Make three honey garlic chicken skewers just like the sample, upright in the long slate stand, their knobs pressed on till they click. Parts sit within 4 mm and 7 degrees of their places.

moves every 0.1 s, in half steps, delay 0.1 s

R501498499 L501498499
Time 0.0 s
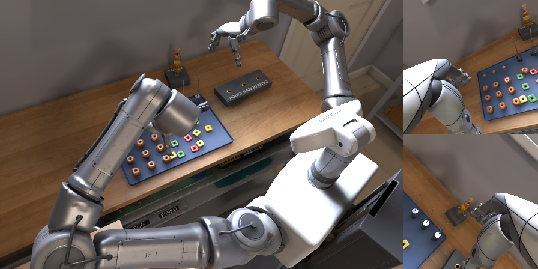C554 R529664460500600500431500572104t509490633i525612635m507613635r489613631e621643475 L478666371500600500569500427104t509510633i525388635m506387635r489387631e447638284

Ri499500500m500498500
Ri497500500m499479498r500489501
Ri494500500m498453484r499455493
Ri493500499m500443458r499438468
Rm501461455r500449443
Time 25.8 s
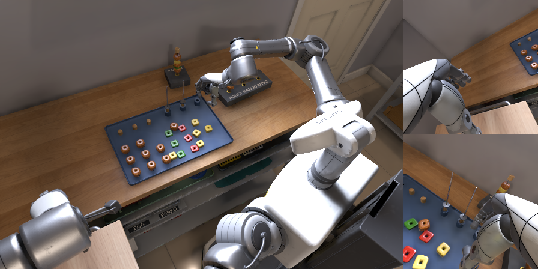C554 R513710445482597484434500575020t515525622i517576624m507547580r489544571e616671480 L438658306500600500569500428104t509510633i525388635m506387635r489387631e484657224

R436540420504500496500
R437540422504500496500
R440540425504500496500
R444536429504498496500
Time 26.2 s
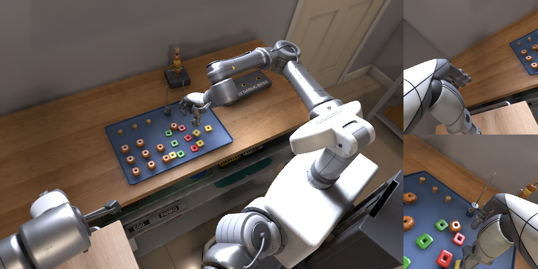C554 R499719428486598487434500575020t515525622i517576624m507547580r489544571e589676476 L438658306500600500569500428104t509510633i525388635m506387635r489387631e484657224

R455530441503498497500
R467522457501500499500
R479512473
R489506485500500500500
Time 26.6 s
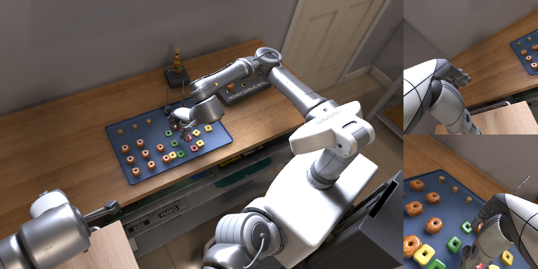C554 R489726416488599489434500575020t515525622i517576624m507547580r489544571e572678468 L438658306500600500569500428104t509510633i525388635m506387635r489387631e484657224

hold
hold
hold
hold
hold
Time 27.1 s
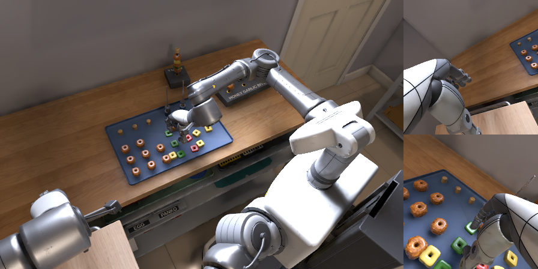C554 R488726415488599489434500575021t515525622i517576624m507547580r489544571e569679467 L438658306500600500569500427104t509510633i525388635m506387635r489387631e484657224

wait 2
R503518497500498500500
R502538496
R499548496501498501500
R499544496
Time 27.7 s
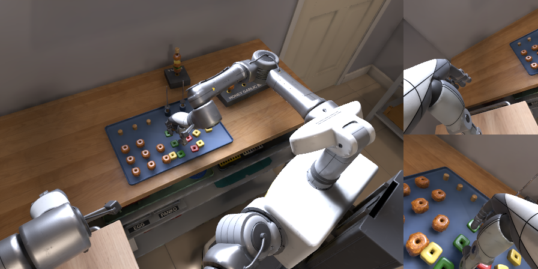C554 R488730415489599489433501575020t515525622i517576624m507547580r489544571e569681467 L439658306500600500569500428104t509510633i525388635m506387635r489387631e484657224

R500532497
R500516497
R501506499
hold
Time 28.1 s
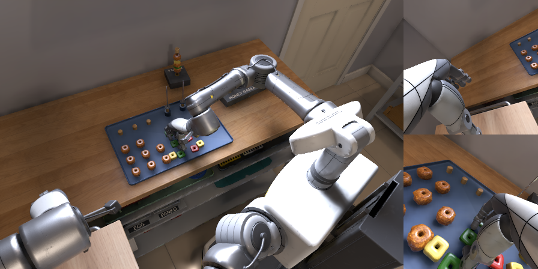C554 R487737414488599490433500574020t515525622i517576624m507547580r489544571e569685466 L439658306500600500569500427104t509510633i525388635m506387635r489387631e484657224

hold
Rt500503500i500497500
Rt501505500i501495500
hold
Rt501504500i501496500
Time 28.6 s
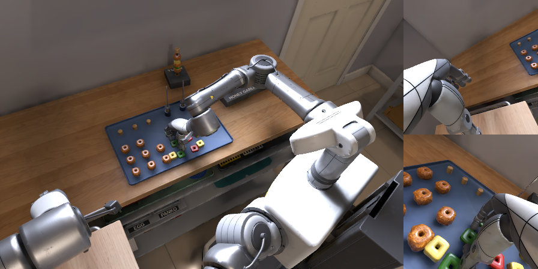C554 R487737414488599490433499574015t516528622i518573623m507547580r489544571e569685466 L438658306500600500569500428104t509510633i525388635m506387635r489387631e484657224

Rt500499500i500500501
Rt500502500i500498500m500500499r500500499
R504502499m500500497r500500497
R504500499t500503500m500500496
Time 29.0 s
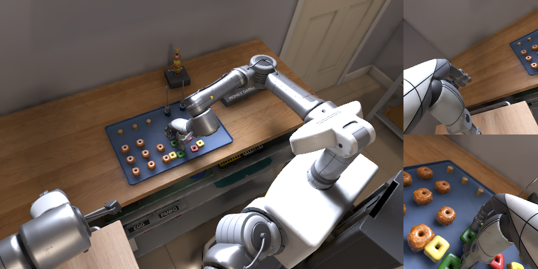C554 R487737414488599490433499574014t516529622i518572623m507547579r489544570e569685466 L439658306500600500569500428104t509510633i525388635m506387635r489387631e484657224

R504488499i500497500r500500497e499500499
R503468500m500500497r500500497e499488501
R507450505t500503500i500496499m500500497r500501497e503472506
R518438516e515466511
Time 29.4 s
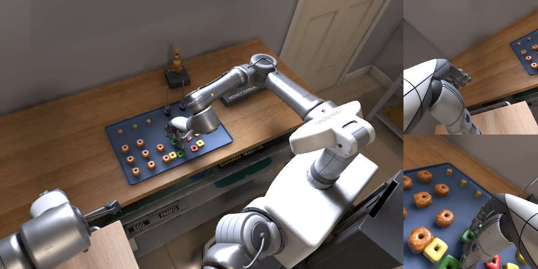C554 R488733414488599489433500574013t516529622i518571624m507547574r489544566e569684466 L438658306500600500569500427104t509510633i525388635m506387635r489387631e484657224

R529434533t500504499
R543438548
R552444561
R557444570
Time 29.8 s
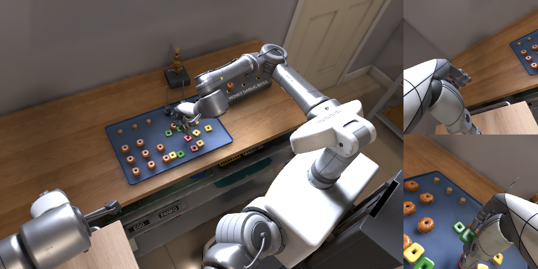C554 R494720422488599490433499574013t516530622i518571624m507547573r489545565e576676471 L439658306500600500569500427104t509510633i525388635m506387635r489387631e484657224

R560448570
R563448570500502497500
R563450573e591480520
R563450573e594480515
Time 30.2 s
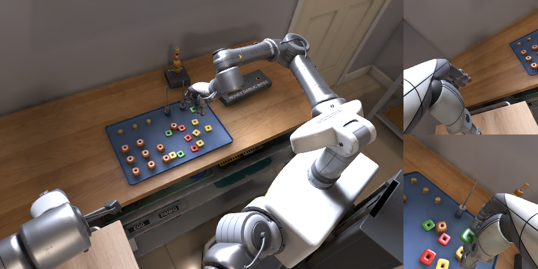C554 R507709438488599490434500575013t516530622i518571624m507547573r489545565e596669478 L439658306500600500569500427104t509510633i525388635m506387635r489387631e484657224

R563454573500500500500e597478509
R564456574500502500500e595480503
R564460574
R564462577
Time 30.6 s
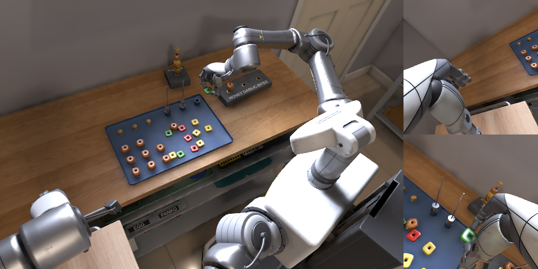C554 R520699454488599490434500575013t516530622i518571624m507547573r489545565e617664480 L439658306500600500569500427104t509510633i525388635m506387635r489387631e484657224

R565468578
R568472579500502500500
R567476577
R564482574
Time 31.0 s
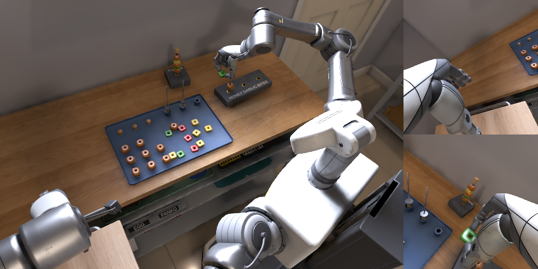C554 R534693471488599490435500576013t516530622i518571624m507547573r489545565e637661478 L439658306500600500569500427104t509510633i525388635m506387635r489387631e484657224

R555488564
R543492550
R529496533
R517498519500502500500
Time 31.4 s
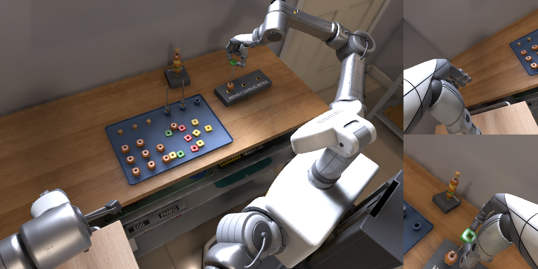C554 R544690484488599490435500576013t516530622i518571624m507547573r489545565e651660474 L439658306500600500569500427104t509510633i525388635m506387635r489387631e484657224

R509498510
hold
hold
hold
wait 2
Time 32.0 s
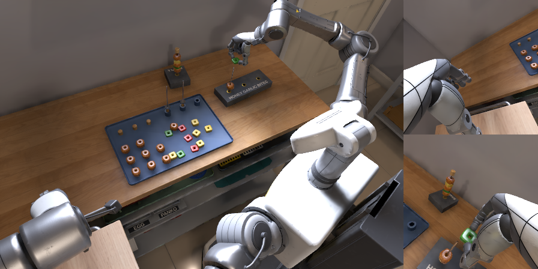C554 R546690486488599490435500576013t516530622i518571624m507547573r489545565e654660473 L439658306500600500569500427104t509510633i525388635m506387635r489387631e484657224

R502500496
hold
hold
hold
R496506487501500501500
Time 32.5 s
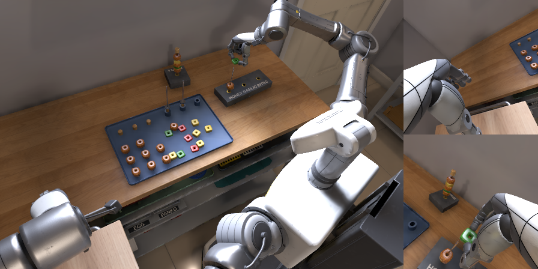C554 R546691485488599490435500576013t516530622i518571624m507547573r489545565e654660473 L439658306500600500569500427104t509510633i525388635m506387635r489387631e484657224

R491512478
R494516481
R499516493
R501520499
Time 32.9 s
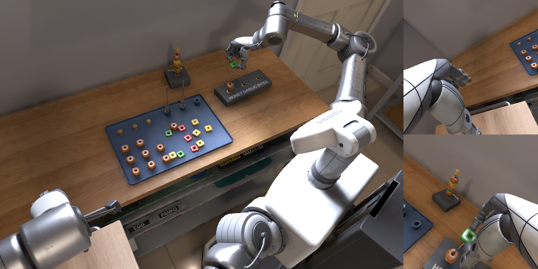C554 R544693482488599490435499576013t516530622i518571624m507547573r489545565e653660473 L439658306500600500569500428104t509510633i525388635m506387635r489387631e484657224

R503528500500500503500
R503536500495500507500
R504542499489500512500
R506554500486500518500
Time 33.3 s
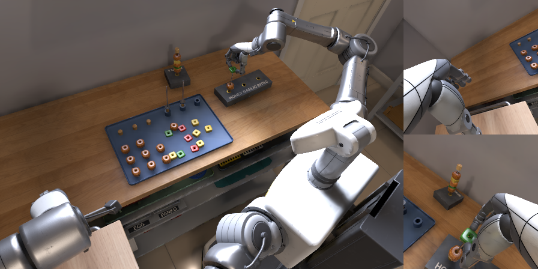C554 R544700482485598488435499576013t516530622i518571624m507547573r489545565e654663473 L439658306500600500569500427104t509510633i525388635m506387635r489387631e484657224

R506562503485500519500
R504562502489500512500
R501556499
R500540497500500503500
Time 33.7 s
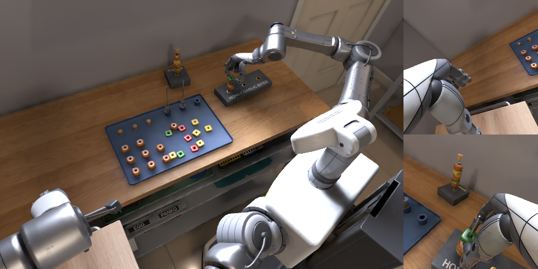C554 R544713482475595480435499576013t516530622i518571624m507547573r489545565e661668471 L439658306500600500569500428104t509510633i525388635m506387635r489387631e484657224

R501522499
Rt500504499i501496498
R501500499t500504499
Rt500504499i501496499
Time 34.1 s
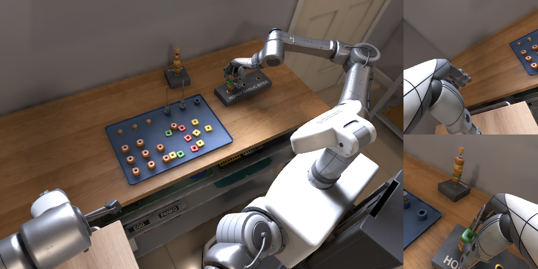C554 R544718482474594480435499576013t516530622i518570623m507547573r489545565e661670471 L439658306500600500569500427104t509510633i525388635m506387635r489387631e484657224

Rt499504499
Rt499503499i500497499
R503500500t500501500i500499500
Rt500499500i500500499
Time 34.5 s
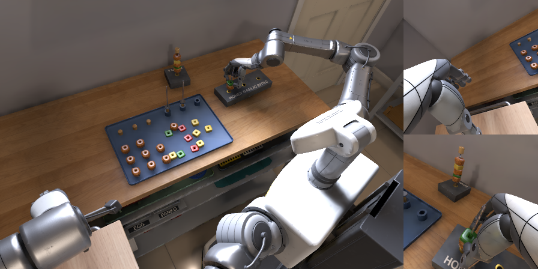C554 R544718482474594480435499576013t516530622i518571623m507547573r489545565e661670471 L439658306500600500569500427104t509510633i525388635m506387635r489387631e484657224

Ri500501500
R501500499t500499500
Rt500499500i500501500
R501496499t500497500i500503500
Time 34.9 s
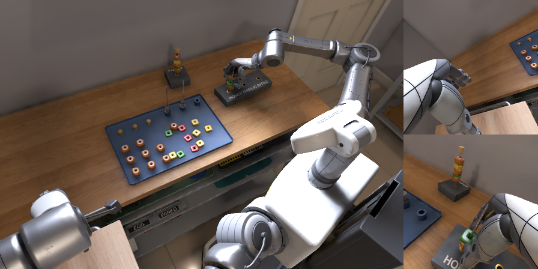C554 R544718482474594480435499576015t516528622i518572623m507547573r489545565e661671471 L439658306500600500569500427104t509510633i525388635m506387635r489387631e484657224

R501476499t499496500i499504500
R501454499m500500502r500499502
R501426499i500502500m500500505r500499504
R500408497i500501500m500500505r500499505
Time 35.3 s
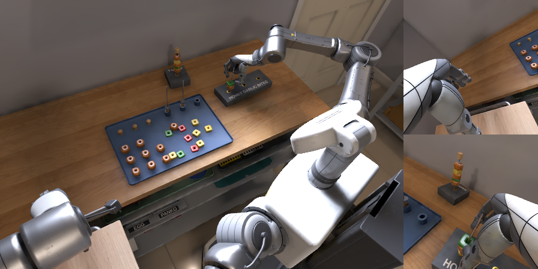C554 R544709482474594480436499576021t515524622i517576623m507547575r489544567e661667471 L439658306500600500569500427104t509510633i525388635m506387635r489387631e484657224

R491406484500502500500i500501500m500500504e483466505
R479422465500506500500r500500502
R463466441500510500500m500500502
R450512427500512500500r500500501
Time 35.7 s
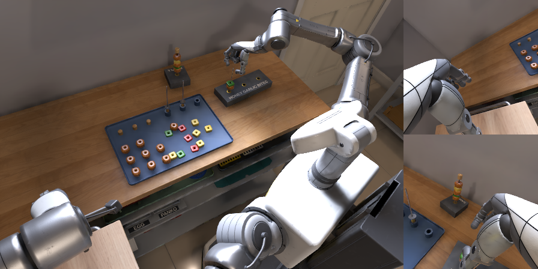C554 R541694477473594481438499578022t515524622i517577624m507547579r489544570e657662472 L439658306500600500569500428104t509510633i525388635m506387635r489387631e484657224

R440538422499514501500
R437546425499514501500
R434546427500514500500
R433546431500514500500
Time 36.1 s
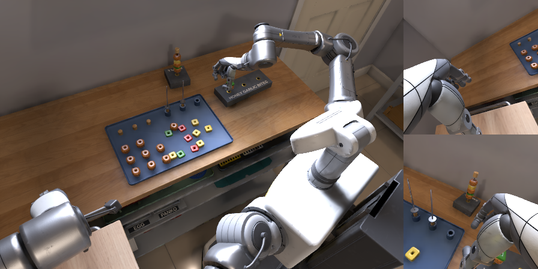C554 R528702461471594483446499584022t515524622i517577624m507547580r489543571e640666478 L438658306500600500569500428104t509510633i525388635m506387635r489387631e484657224

R428546435500514500500
R424546439500516500500
R422544444500516500500
R421544448500514500500
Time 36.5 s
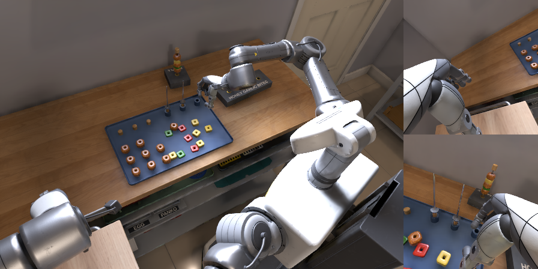C554 R511713447469594486457500590022t515524622i517577624m507547580r489543571e613673480 L438658306500600500569500428104t509510633i525388635m506387635r489387631e484657224

R423542454499514501500
R427540458500512503500
R441532467501510501500
R457522477500508500500
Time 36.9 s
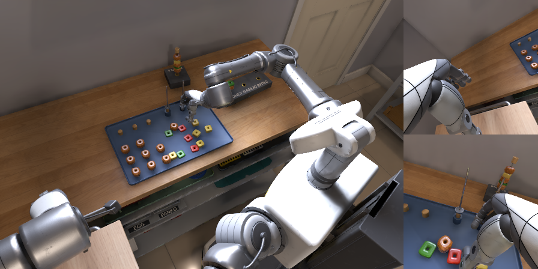C554 R494722438468594488465500594022t515524622i517577624m507547580r489543571e589680476 L438658306500600500569500428104t509510633i525388635m506387635r489387631e484657224

R474512486
R488508492501502501500
R497502497
hold
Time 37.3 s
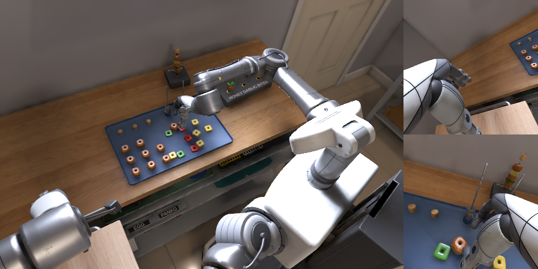C554 R489725435468594490469500595022t515524622i517577624m507547580r489543571e580682472 L439658306500600500569500427104t509510633i525388635m506387635r489387631e484657224

hold
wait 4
R504498502
hold
hold
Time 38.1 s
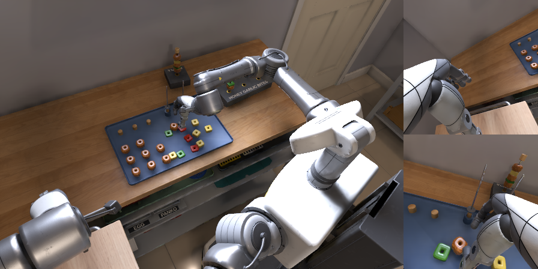C554 R489725435468594490468499595022t515524622i517577624m507547580r489543571e580682472 L438658306500600500569500427104t509510633i525388635m506387635r489387631e484657224

hold
R496516498499496501500
R490536495499492501500
R489544494499492501500
R490540492500494500500
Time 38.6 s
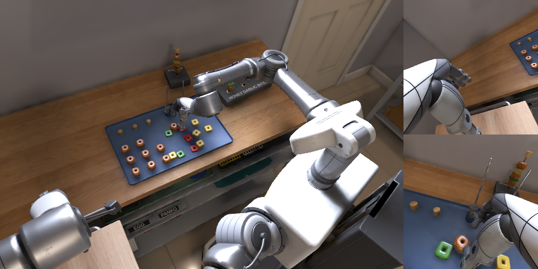C554 R487730434468594488465500594022t515524622i517577624m507547580r489543571e580686472 L438658306500600500569500428104t509510633i525388635m506387635r489387631e484657224

R492526494
R497514497
R501506499
hold
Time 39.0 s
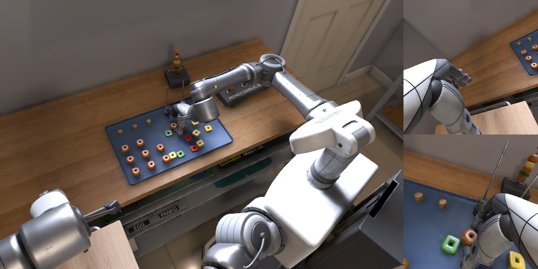C554 R485735433468594487463500593022t515524622i517577624m507547580r489543571e579688471 L438658306500600500569500427104t509510633i525388635m506387635r489387631e484657224

hold
hold
Rt500504500i500497500
Rt501505500i501495500
Rt501505500
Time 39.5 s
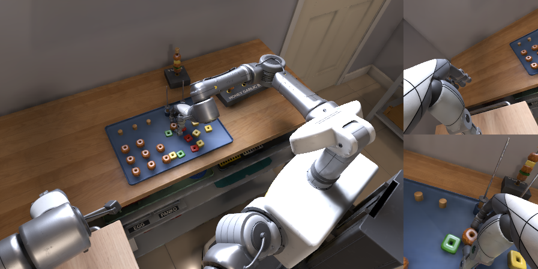C554 R485736433468594487463500593019t516526622i517575624m507547580r489543571e579688471 L438658306500600500569500427104t509510633i525388635m506387635r489387631e484657224

Rt501505500i501495500
Rt500502499i500498499
Rt500503499i500496498m500500497r500500497
R503486500t500503499
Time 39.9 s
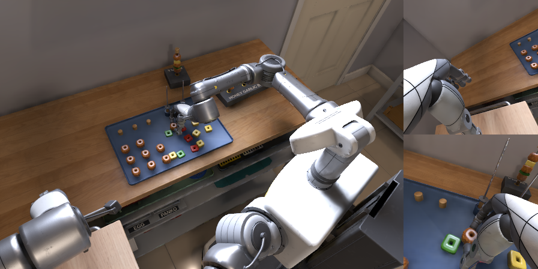C554 R485736433468594487463500593015t516528622i518573624m507547580r489543571e579688471 L438658306500600500569500427104t509510633i525388635m506387635r489387631e484657224

R503466500t500504499i500496499m500500496r500500497
R507446502m500500497r500500497
R517434507500498500500m500500497r500500497e515472511
R532428514499496499500m500500497r500501497
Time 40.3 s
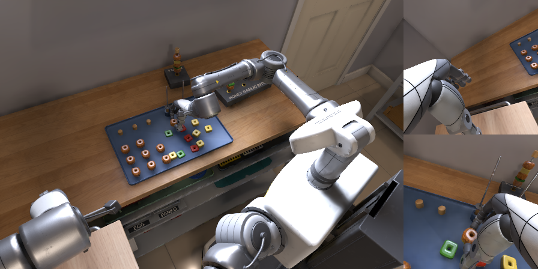C554 R486727434468594488463500593015t516529622i518572623m507547575r489544566e579684471 L438658306500600500569500427104t509510633i525388635m506387635r489387631e484657224

R548424524499494501500
R561424531499492501500m500501498r500501499
R569426535500490500500
R575430538500490500500
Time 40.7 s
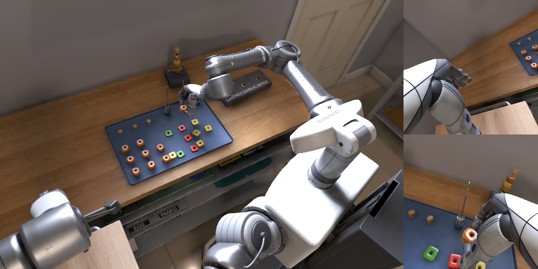C554 R497712439468594485458500591015t516529622i518572623m507548572r489545564e590676476 L439658306500600500569500427104t509510633i525388635m506387635r489387631e484657224

R578432545499490499500
R579438552499490499500
R579446558500488500500
R579454564500488500500
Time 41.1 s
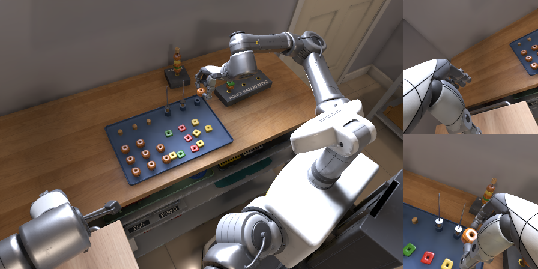C554 R513698449470594483452500588015t516529622i518572623m507548572r489545564e611667480 L438658306500600500569500427104t509510633i525388635m506387635r489387631e484657224

R579460569500488500500
R577468573500488500500
R575476578499488499500
R572484580499488499500
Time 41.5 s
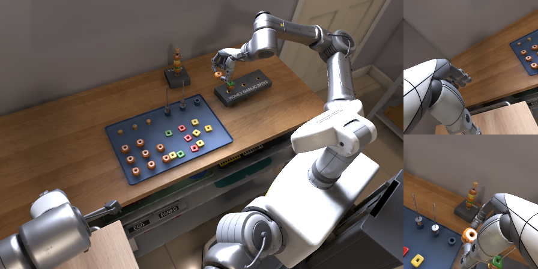C554 R529690464471594481444500583015t516529622i518572623m507548572r489545564e637663478 L439658306500600500569500427104t509510633i525388635m506387635r489387631e484657224

R568492579500488500500
R557496570501490501500
R544500555500492500500
R529502538
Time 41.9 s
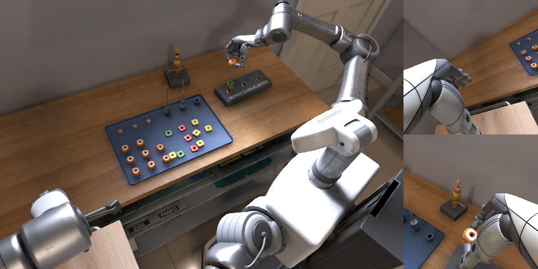C554 R542688480473594478437500578015t516529622i518572623m507548572r489545564e656662472 L439658306500600500569500427104t509510633i525388635m506387635r489387631e484657224

R519502524500498500500
R509500510
hold
hold
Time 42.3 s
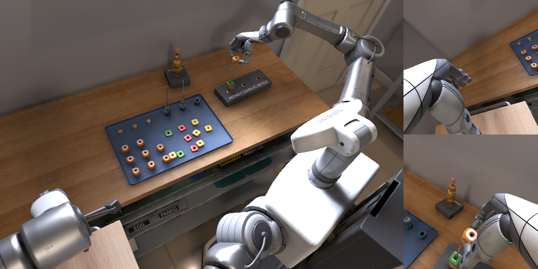C554 R545689485474594478436500577015t516529622i518572623m507548572r489545564e660662471 L439658306500600500569500427104t509510633i525388635m506387635r489387631e484657224

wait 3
R503500497
hold
R501498499
hold
hold
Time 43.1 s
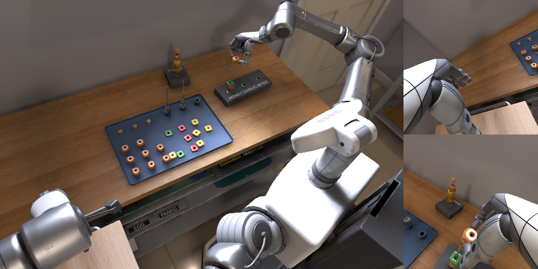C554 R545689485474594478436500577015t516529622i518572623m507548572r489545564e660662471 L439658306500600500569500427104t509510633i525388635m506387635r489387631e484657224

R496506487
R493512477
R494514481
R499514493
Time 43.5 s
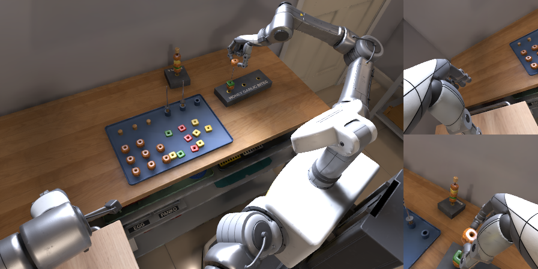C554 R544691482474594478436500577015t516529622i518572623m507548572r489545564e659663471 L439658306500600500569500428104t509510633i525388635m506387635r489387631e484657224

R501520499
R501528499
R501536499
R500542497
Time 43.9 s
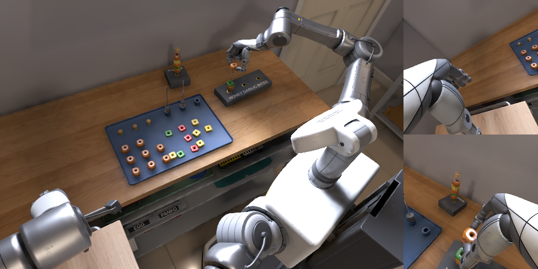C554 R544696482474594478436500577015t516529622i518572623m507548572r489545564e659664471 L439658306500600500569500427104t509510633i525388635m506387635r489387631e484657224

R500552497
R501560499t500504500i501496499
R501556499t500504500
R501546499t500504500
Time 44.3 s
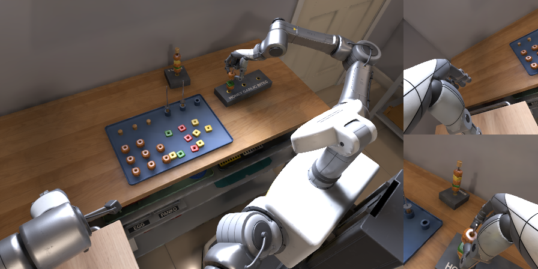C554 R544708482474594478436500577015t516529622i518572623m507548572r489545564e660668471 L439658306500600500569500427104t509510633i525388635m506387635r489387631e484657224

R503528500t499504499
R503514500t499504499
R501506499t499504499
Rt499504499
